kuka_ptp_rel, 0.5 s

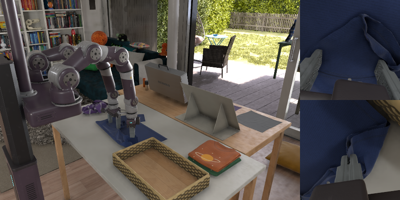R joints -6 57 35 79 0 9 48, 430 -147 861, 1 0 -100, -67 -74 -1, 2. L joints -10 78 13 76 0 14 10, 462 117 816, -1 0 -100, 1 -100 0, 94. Torso joints 877. Base. Camera -280 -1199 1602, 58 72 -38, 78 -63 0

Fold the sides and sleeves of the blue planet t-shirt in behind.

R: PTP_REL {A1 5.36, A2 -6.63, A3 1.43, A4 5.92, A5 1.76, A6 -0.68, A7 11.27}
R: GRIP(3.7)
L: GRIP(94.0)
